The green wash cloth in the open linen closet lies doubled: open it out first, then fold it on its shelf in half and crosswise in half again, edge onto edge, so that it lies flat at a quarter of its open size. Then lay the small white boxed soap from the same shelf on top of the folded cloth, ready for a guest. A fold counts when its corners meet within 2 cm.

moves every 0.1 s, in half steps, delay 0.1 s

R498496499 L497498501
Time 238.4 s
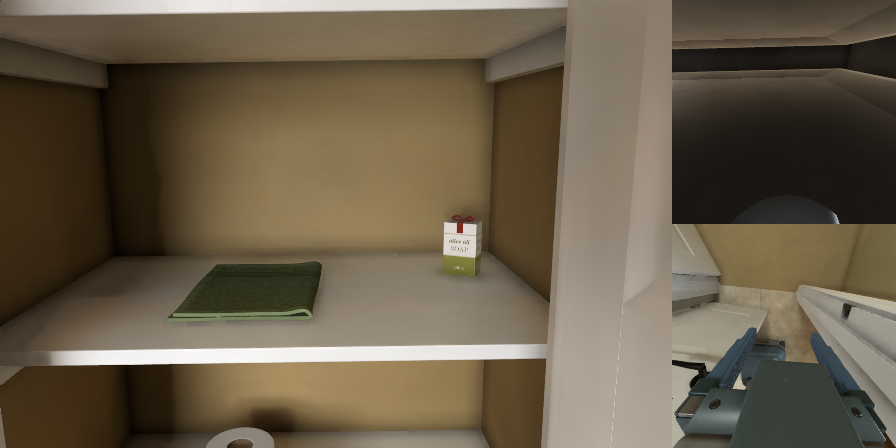C510 R591520176501600500501500400080e566457175 L520520260501600500501500400080e494457259

L497498516500496500500
L493498539500490500495
L494498566501482498500
L497498584502478495492
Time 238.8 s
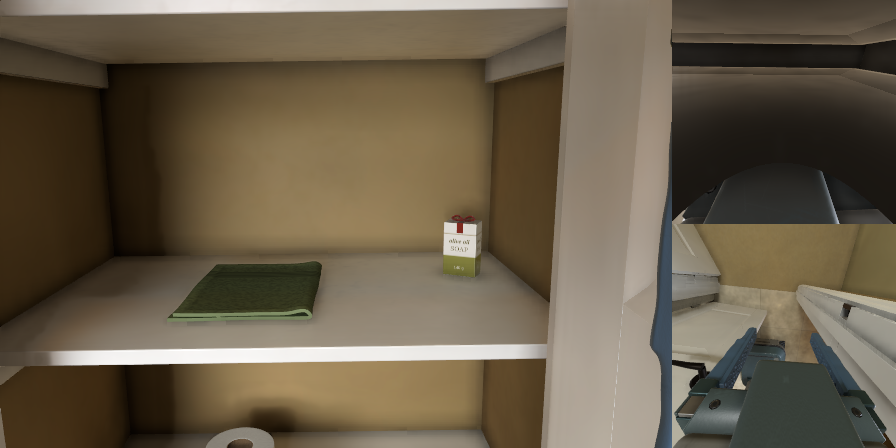C510 R591520176501600500501500400080e566457174 L519520267501600500508500400080e493457265

L502496591505474489500
L508496594507472485497
L509494592507472484500
L507492591507474484500
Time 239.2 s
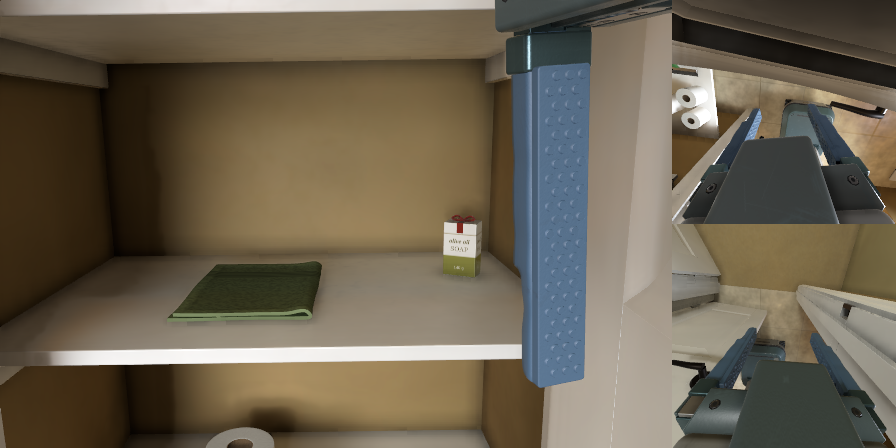C510 R591520176501600500501500400080e566457174 L521520287510599505528502404069e490457278

L502492593509474484500
L499490594511472485495
L495490594511472485500
L488488594511474485500
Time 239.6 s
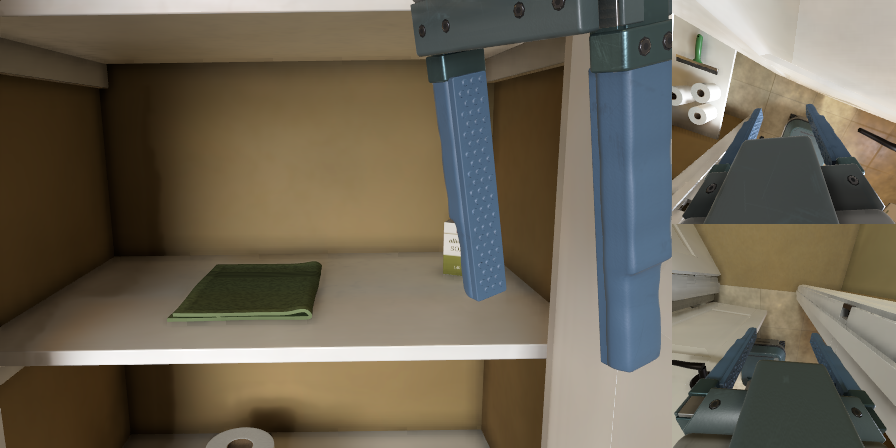C510 R591520176501600500501500400080e566457174 L521518308519597514547504412064e485457289

L484486594511474485500
L479486594511474485495
L475484594512474488500
L470484594512474488497
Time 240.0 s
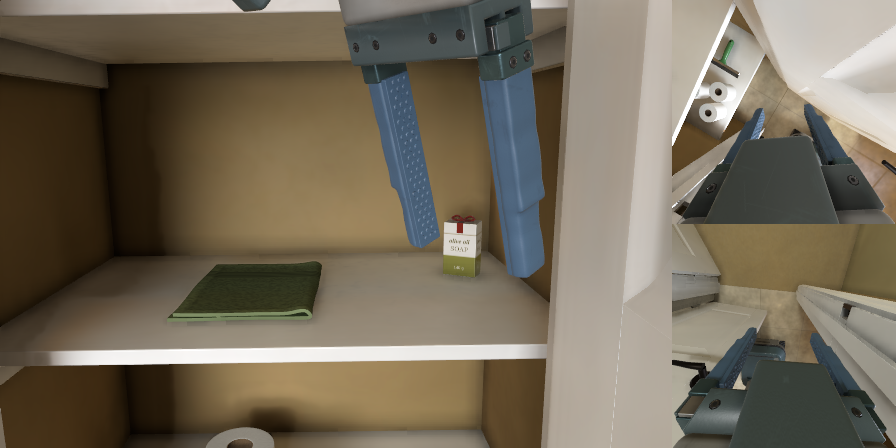C510 R591520176501600500501500400080e566457174 L517516328525593526563504423059e479457300

L467482593512474488500
L460482592514474489500
L457480590514474489500
L454480587514474489495
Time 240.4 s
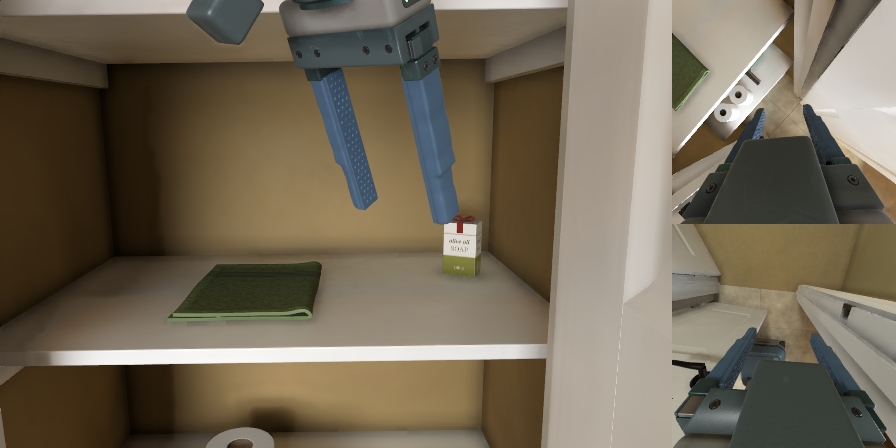C510 R591520176501600500501500400080e566457174 L509513348526588539577505437056e472457308

L449480584513474491500
L445478583513474491500
L442478579515474491500
L436476578515474491495
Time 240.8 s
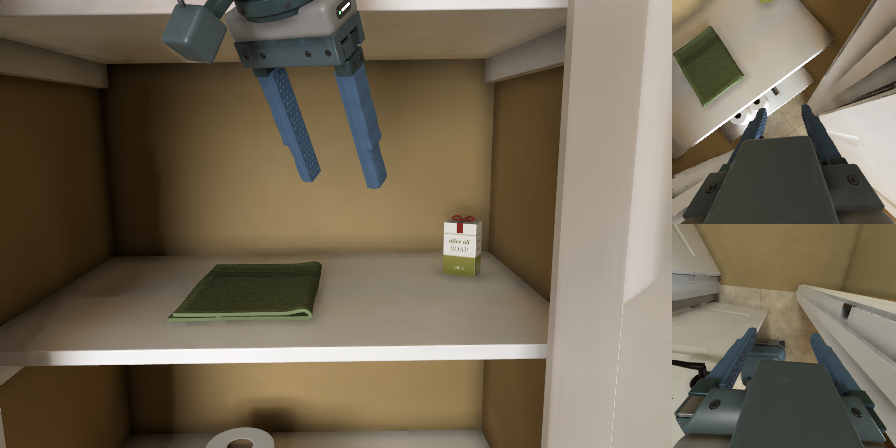C510 R591520176501600500501500400080e566457174 L498509366524582551588504453051e464457316

L433476575515476491500
L430476571514476493500
L427474568514476493500
L426474565516476494496
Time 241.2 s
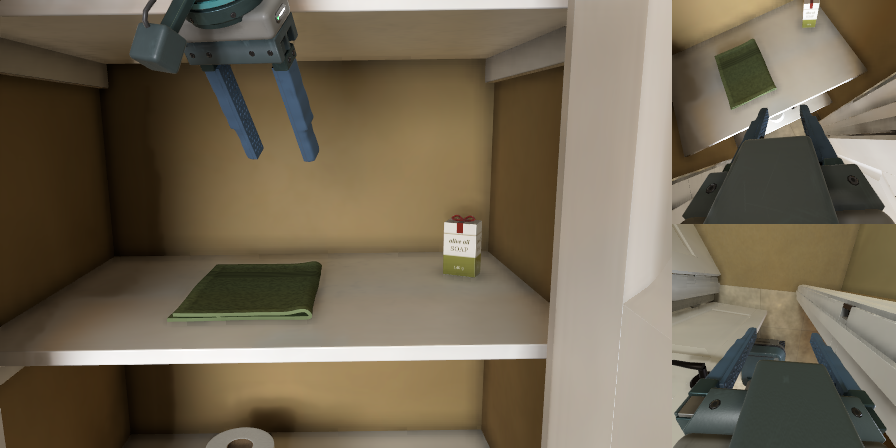C510 R591520176501600500501500400080e566457174 L483505382518575563595502470046e456457322

L421474563516474494500
L418474559516474494500
L422474550513478495500
L432478539512482497500
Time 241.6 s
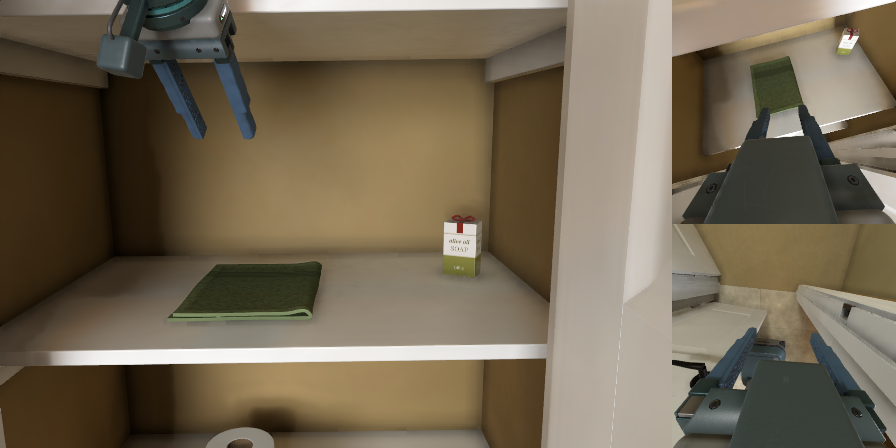C510 R591520176501600500501500400080e566457174 L466500395509568573599500487042e447457327

L453482527510486498500
L474488514
L489494504
L496496498500498500500
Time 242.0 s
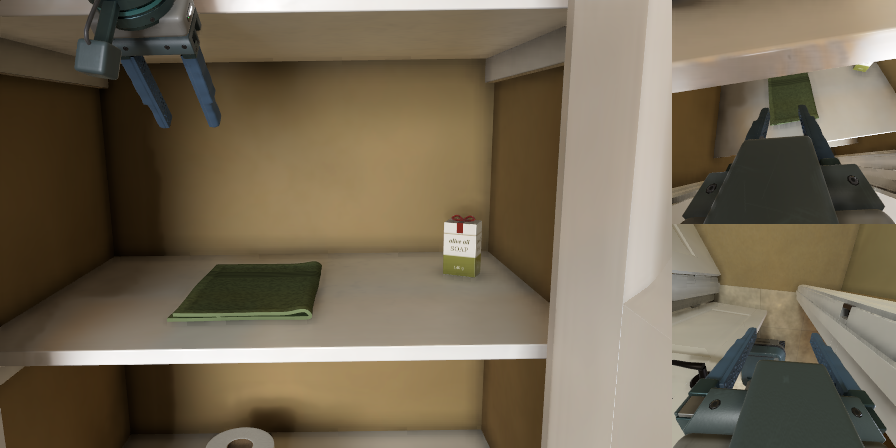C510 R591520176501600500501500400080e566457174 L460498399505564576600500493042e444457329

hold
L498496499500500500500
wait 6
L497496497
hold
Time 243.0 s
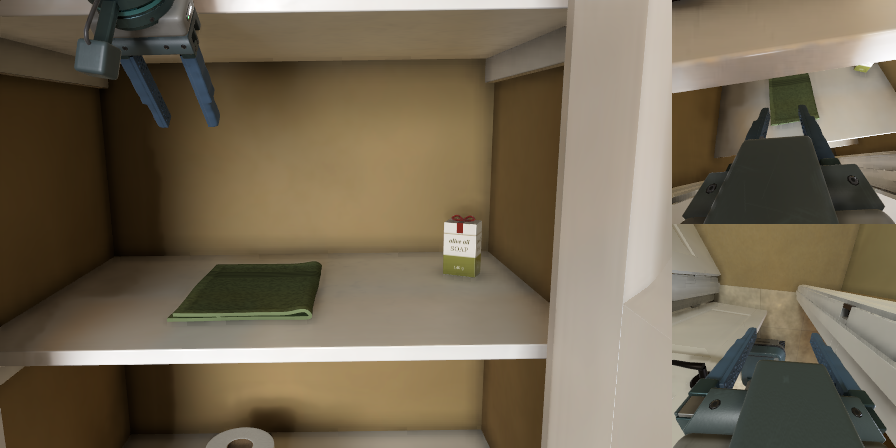C510 R591520176501600500501500400080e566457174 L460498399505564576600500494042e444457328

hold
hold
R498498499 L498498499
R498504499e500506500 L498504499e500506500
R498514499e500516500 L498514499e500516500
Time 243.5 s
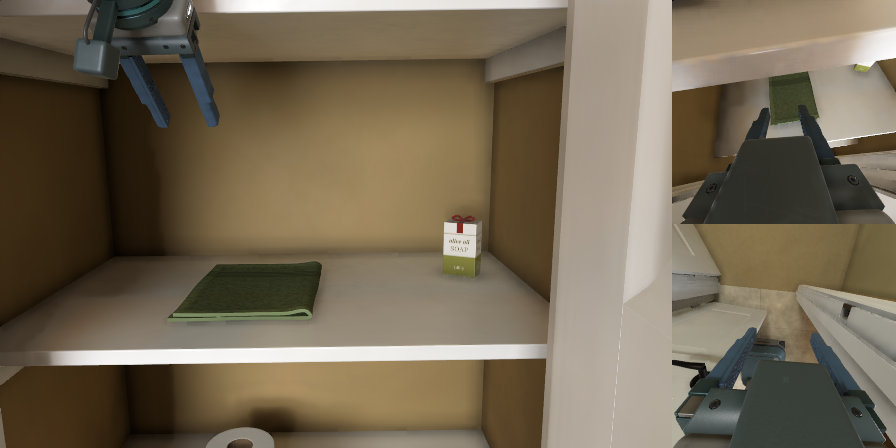C510 R591521176501600500501500400080e566458174 L460498398505564576600500494042e444458328

R498526499e500528500 L498524499e500528500
R498536499e500538500 L498534499e500538500
R498546499e500542500 L496544498e499542502
R498554499e500544500 L496554498e500544504
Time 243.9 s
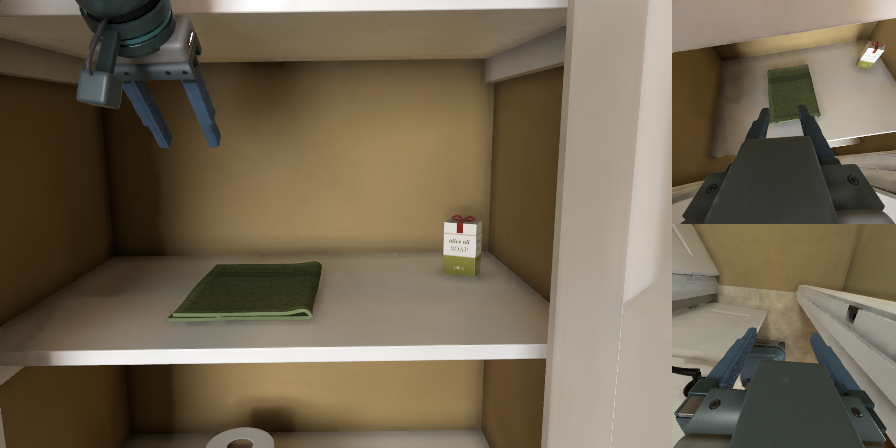C510 R591528176501600500501500400080e566465174 L460506398505565576600500494042e444465328

R498556499e500544500 L498554499e501544507
R498554499e500544500 L498550499e501544503
R498556499e500544500 L498548499e501544503
R498554499e500544500 L498546499e500544500
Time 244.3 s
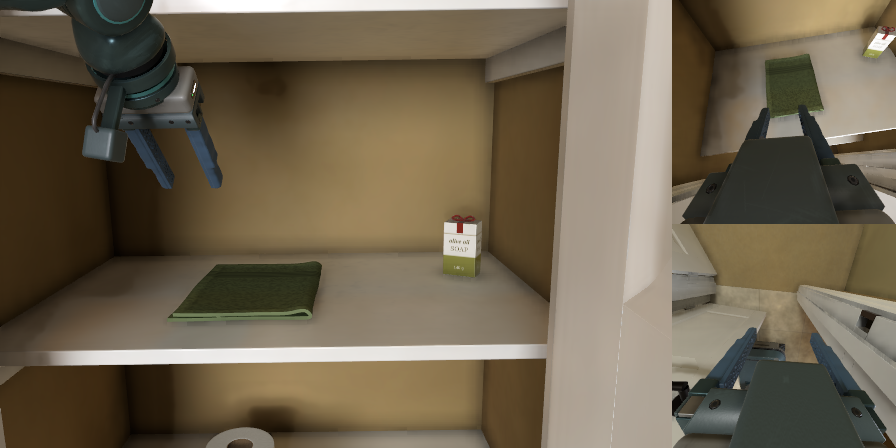C510 R591538176501600500501500400080e566475175 L460517398505566575600500494042e444475329

R498556499e500544500 L498550499e501544503
R498556499e500544500 L498550499e500544500
R498556499e500544500 L496548498e500544500
R498554499e500544500 L496546498e499544497
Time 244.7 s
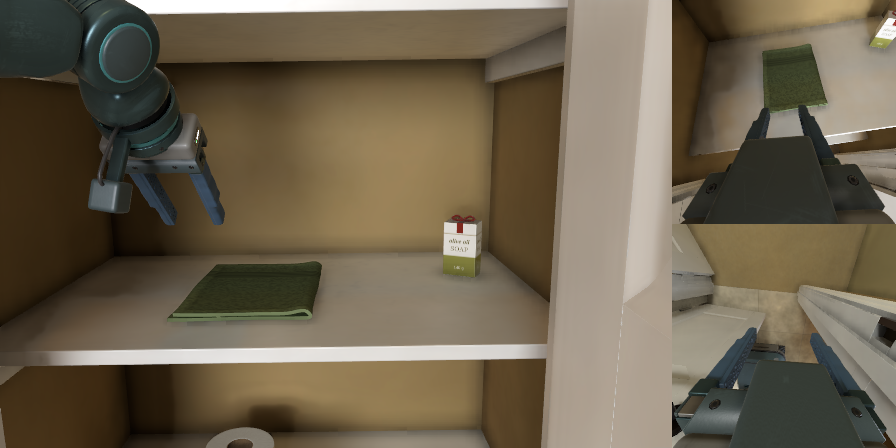C510 R591548176501600500501500400080e566485175 L460527398505566575600500494042e444485329

R498556499e500544500 L498548499e500544500
R498556499e500544500 L498548499e502544501
R498554499e500544500 L498548499e500544500
R498556499e500544500 L498548499e500544500
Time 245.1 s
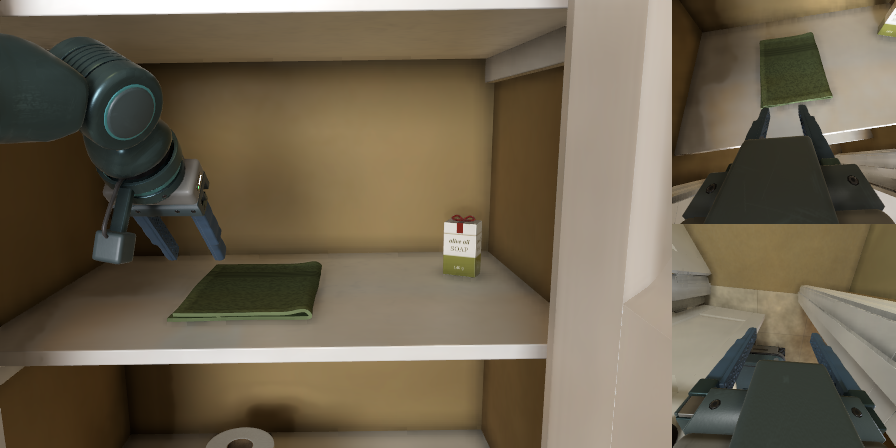C510 R591558176501600500501500400080e566495175 L460537398505566575600500494042e444495329

R498554499e500544500 L498546499e500544500
R498552499e500544500 L498546499e501544498
R498548499e500544500 L499542497e499544497
R498540499e500542500 L499532497e501542494
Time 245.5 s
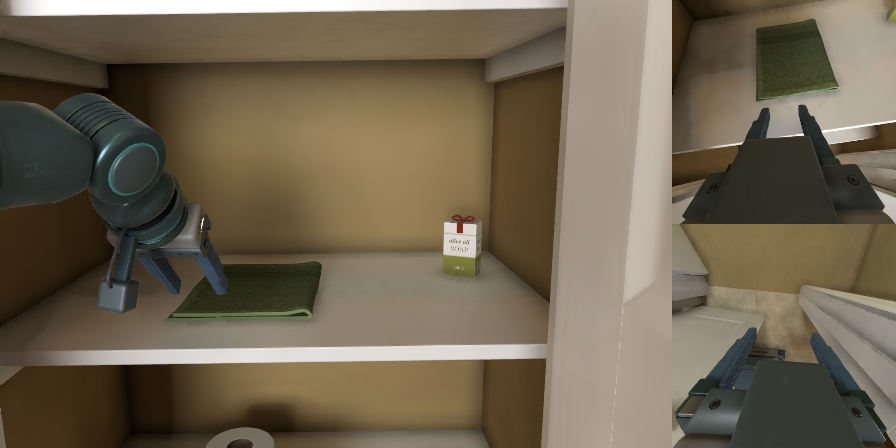C510 R591568176501600500501500400080e566505175 L460546398505565576600500494042e444505329

R498524499e500528500 L498520499e500528496
R498508499e500512500 Le500512500
Re500502500 L498498499
hold
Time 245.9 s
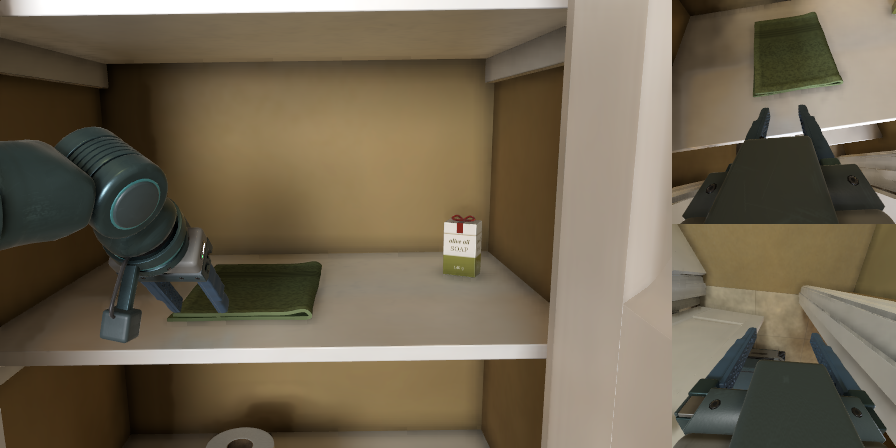C510 R591572176501600500501500400080e566509175 L460549398505564576600500494042e444509328

hold
L506500516498498499507
L512506532496496500513
L512518536488494501500
L509526528482496501500
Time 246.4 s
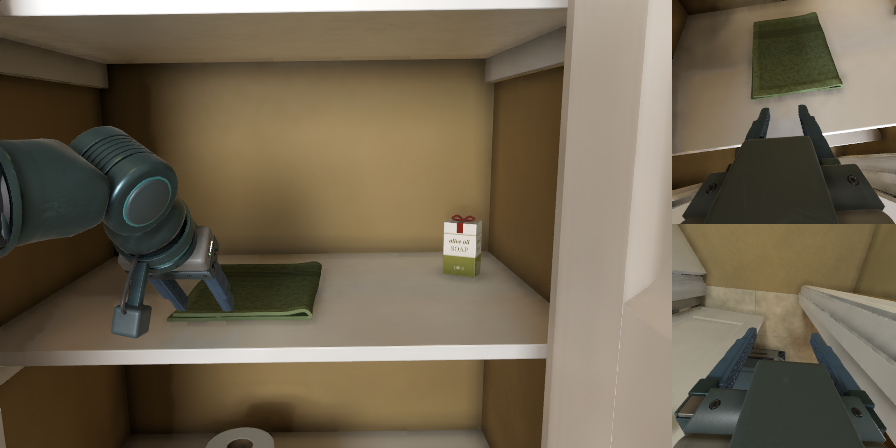C510 R591572176501600500501500400080e566509175 L461551403503566575600500496042e448509335

L504528515480498500500
L501526503480500500500
L499520497485500500500
L498512499489500500500
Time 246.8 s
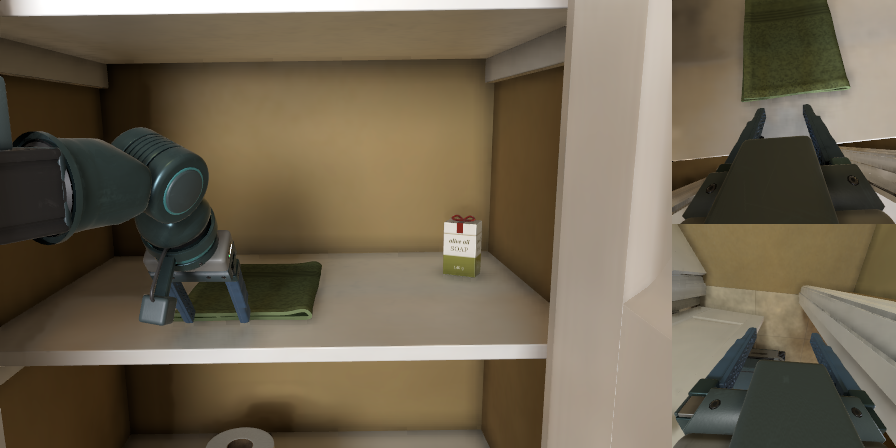C510 R591572176501600500501500400080e566509175 L463557406502576565600500497055e449509343

L498506499
L498500499497500501500
hold
hold
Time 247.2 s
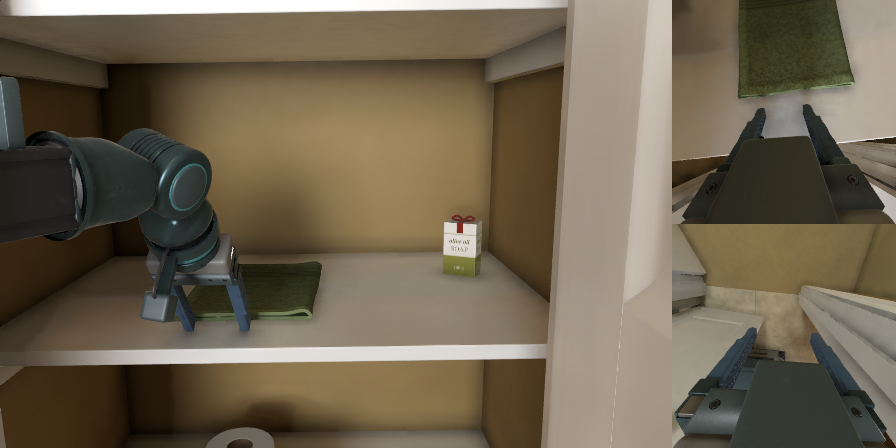C510 R591572176501600500501500400080e566509175 L463558406502579562600500497055e450509345

hold
L499500497498500499500
L499502497496500500500
L498504499
hold
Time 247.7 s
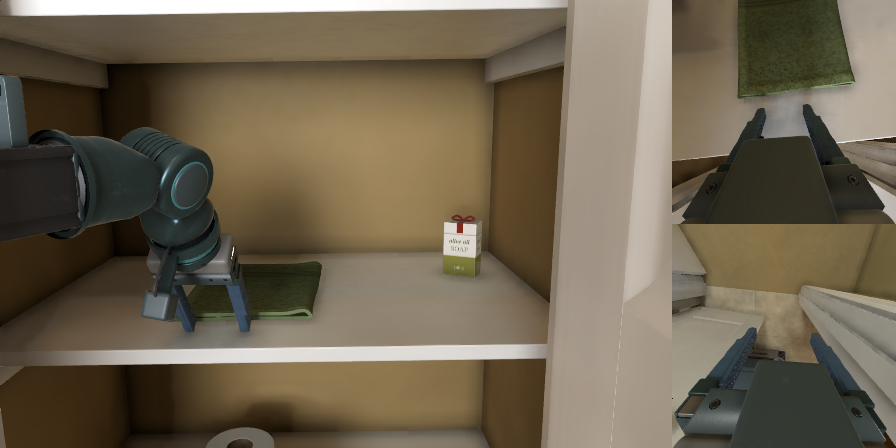C510 R591572176501600500501500400080e566509175 L463559406502579561600500497055e450509345

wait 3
L499492502506500501505
L501480507515500500516
L505468527521500498500
L507464547522500499523
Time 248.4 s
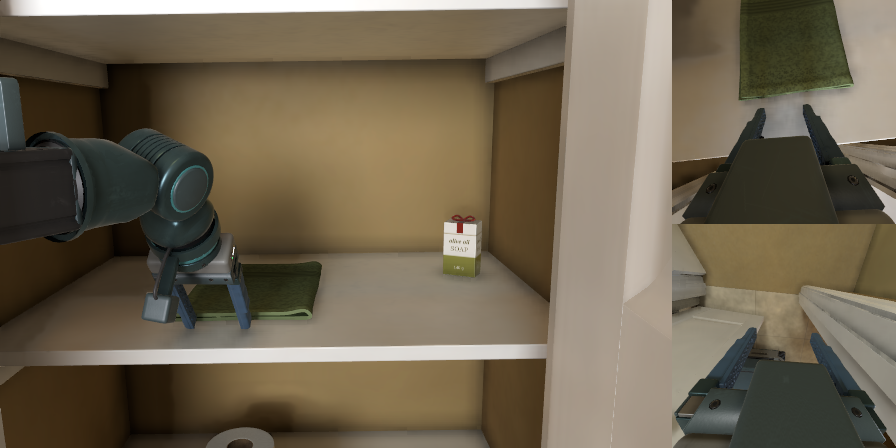C510 R591572176501600500501500400080e566509175 L463556407502575566600500497055e450509343

L511472569518500499500
L514484576509500500514
L513502568496500498500
L510518551487500500500
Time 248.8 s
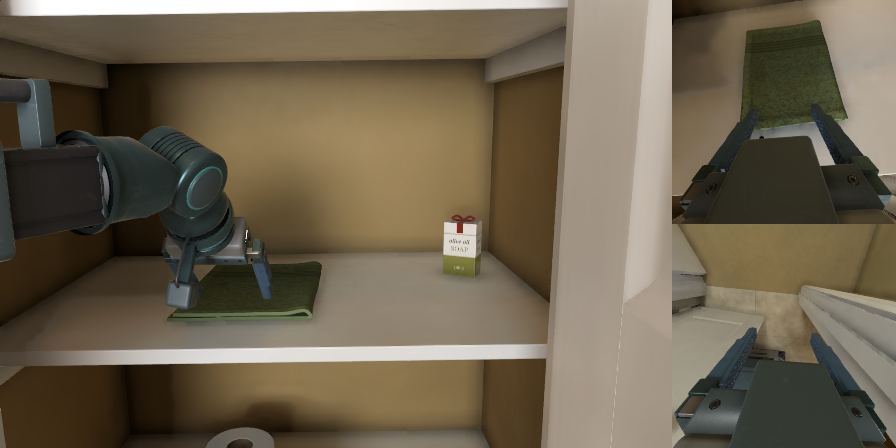C510 R591572176501600500501500400080e566509175 L466552422502568573600500497080e454509355

L504522526484500501500
L501520507485500500500
L499512497489500500500
hold
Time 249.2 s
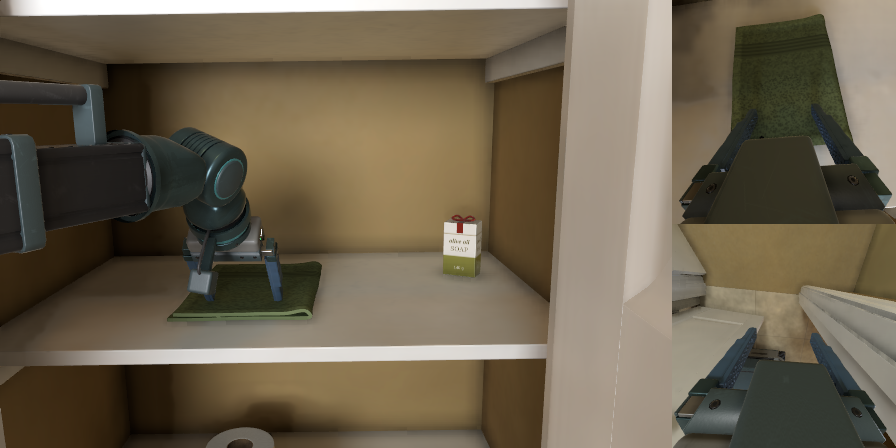C510 R591572176501600500501500400080e566509175 L467557427502576565600500497080e455509363

hold
L499498484
L498498471
L498498457
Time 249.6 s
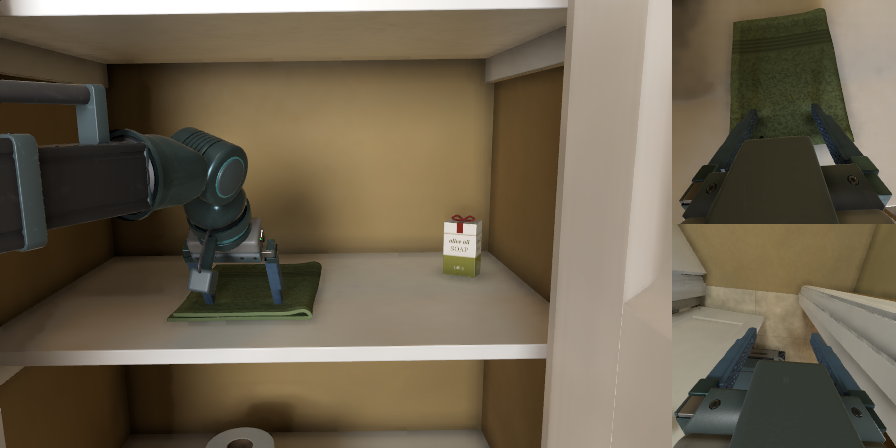C510 R591572176501600500501500400080e566509175 L467557425502577564600500497080e455509361

L498500451
L498500451
L499498460
L498498475
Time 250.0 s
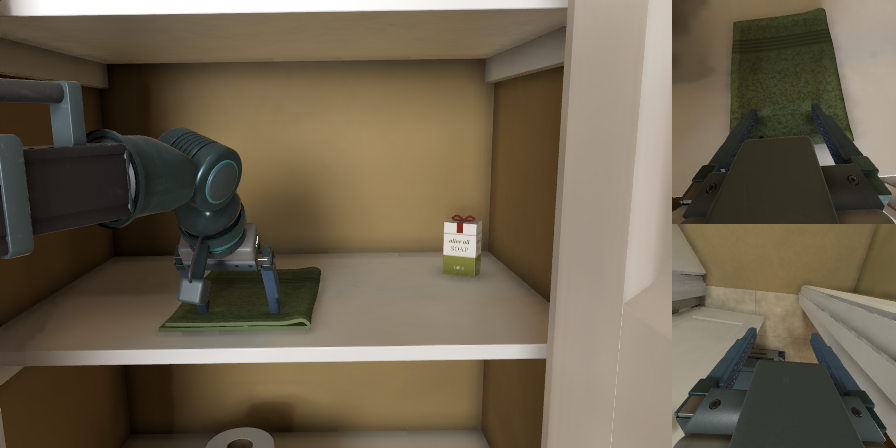C510 R591572176501600500501500400080e566509175 L467557416502577564600500497080e454509352

L500496487502500501500
L498480495513500500500
L494464495523500497490
L477464483522500499490
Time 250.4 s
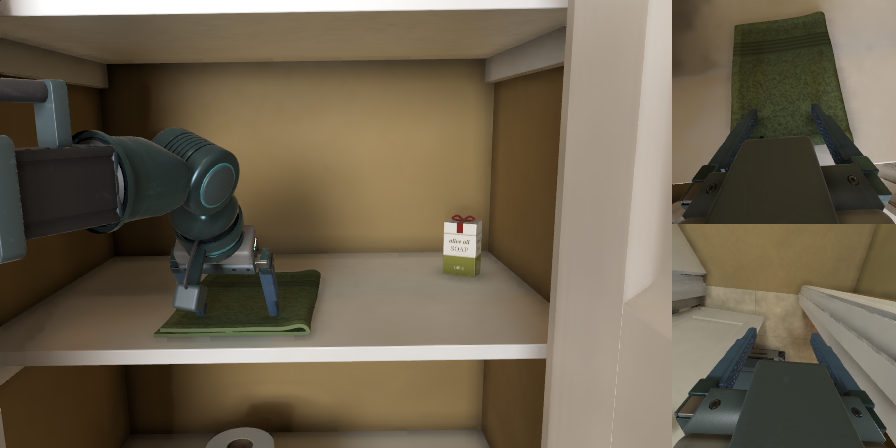C510 R591572176501600500501500400080e566509175 L467555414502572569600500497080e453509347

L459474470515500500460
L441484460507500499460
L433494454503500499460
L435500455498500499460
